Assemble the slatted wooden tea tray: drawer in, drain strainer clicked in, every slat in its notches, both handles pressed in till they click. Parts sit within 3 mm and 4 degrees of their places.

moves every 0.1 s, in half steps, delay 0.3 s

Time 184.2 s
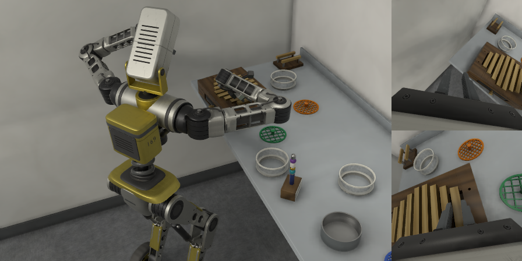C537 R539771655552575541540521411021e558734577 L453734708545574550575500433026e363722691

R500506500491500495500
R500502498496500499500
hold
hold
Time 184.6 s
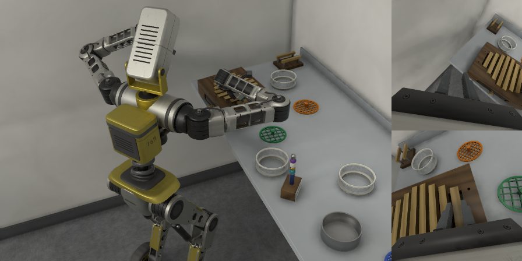C537 R539772655554575537541515410021e557734580 L453734708545574550575500433026e363722691

R500502498498500500510
R500502498498500500505
hold
hold
R502492500
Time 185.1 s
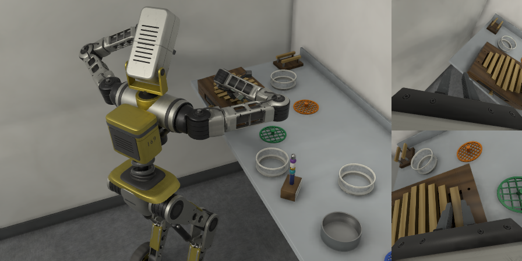C537 R539772655555575536541514410030e557734580 L453734708545574550575500433026e363722691

R500474500
R500450500
R500430498500498500500
R505422491500492498500
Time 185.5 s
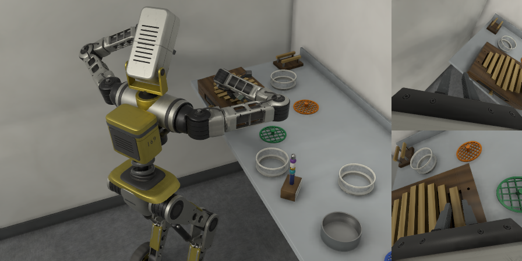C537 R539771655554576536541514410026e557733580 L453734708545574550575500433026e363722691

R513428480497480496500
R518438469495472495500
R519448463495466493500
R519454461495464493500
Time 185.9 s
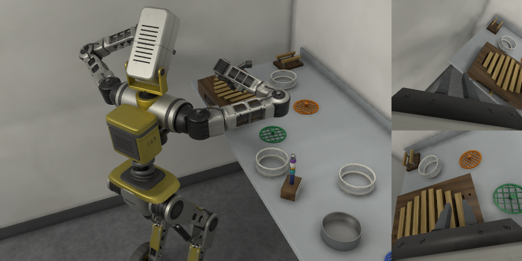C537 R540756653553575538545513412026e558726577 L453734708545574550575500433026e363722691

R521456461495464493500e504484417
R519456461495464493500
R519456461495466493500
R517460465495468493500 L500500500502500500505
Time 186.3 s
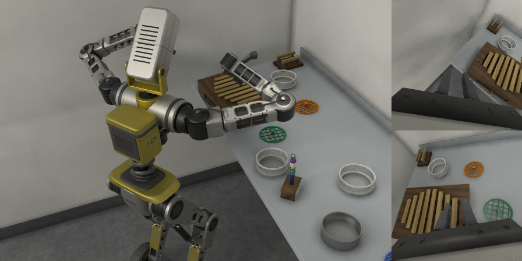C537 R545744644545574549568507427026e560723561 L453734708545574550575500433026e363722691

R514468472495474495500 L500500500504500497500
R510478482495482497500 L500500500503500495500
hold
L500500500502500500500
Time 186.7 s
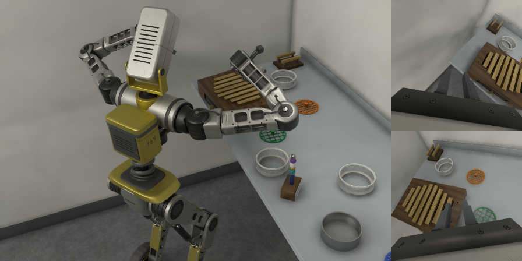C537 R548736638537574556582501443026e559722547 L453734708545574551575500433031e363722691

hold
R500500500
hold
hold
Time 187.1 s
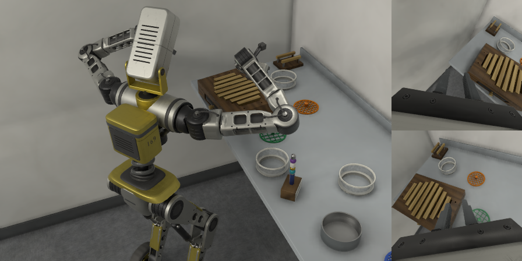C537 R549734636535575557585500448026e559722546 L453734708546572552574500433031e362723691

hold
hold
L500500502
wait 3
B501500503
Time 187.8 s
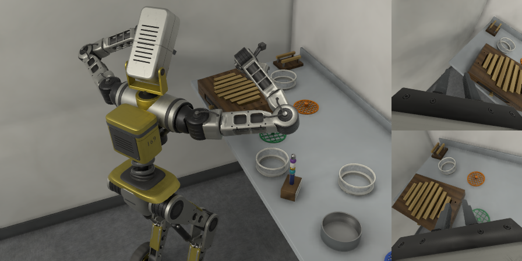C537 R549734636535575557585500448026e559722546 L453734708546572552574500433031e363723691

B502500510
B503500522
B504500534
L498500500 B505500544
R498500502 B507500553
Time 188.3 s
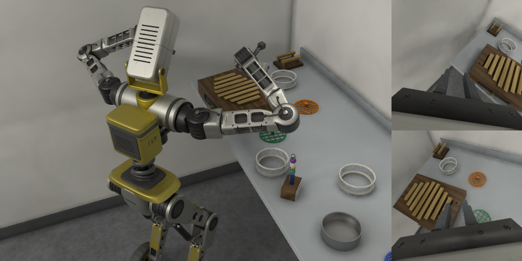C537 R547734642533575558587500451026e560722550 L449734709544572554577500437031e360723689

L498500500 B508501562
B508501569
B509501574
R500500500 L498500500 B510500578
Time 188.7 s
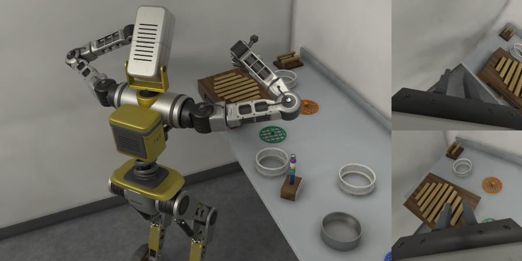C537 R538734659524575562593500464026e565722572 L432734712536572559585500448031e345723679

B510500580
B510501580
B509501578
B509501575
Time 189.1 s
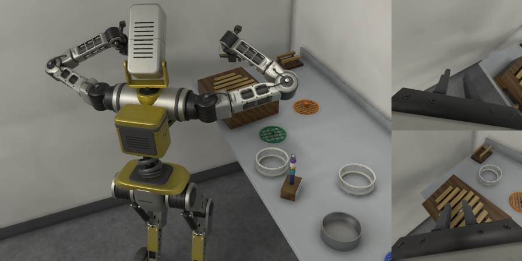C537 R520735685509575566599500486026e566722606 L404734712521572566595500469031e328723659

B508501569
B508501563
B507500555
L502500500 B506500545
